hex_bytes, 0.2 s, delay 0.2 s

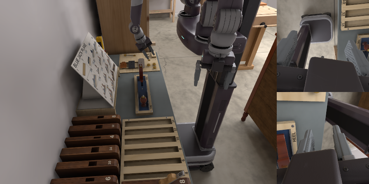R 55 567 1128, 44 90 7, 84 -43 32, 38. L 249 393 536, 0 100 1, -97 -1 24, 94. Base. Camera 716, -3 62 79, 100 5 0

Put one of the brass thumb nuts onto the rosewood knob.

8958228F78908007DC9867FC8057FE800800800000800800800
